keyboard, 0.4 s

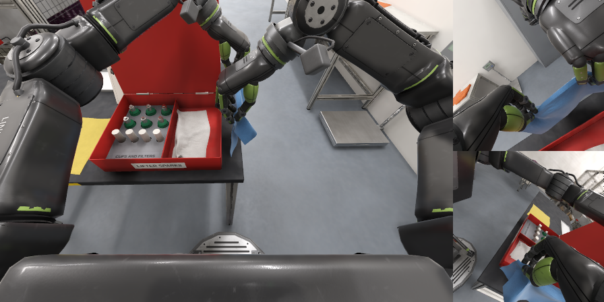R 20 267 283, 0 100 -1, -100 0 1, 0, tips 16 43 122, 23 55 125, 4 55 125, -12 50 121, -28 52 109. L 21 267 454, 1 100 0, -100 1 1, 0, tips 16 -47 123, 28 -52 126, 4 -54 125, -13 -48 122, -27 -50 109. Base. Head 0 55. Camera 471, 0 82 57, 100 0 0

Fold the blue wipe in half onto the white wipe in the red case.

R> d11 f26 w16 L> d11 f24 w16 e1
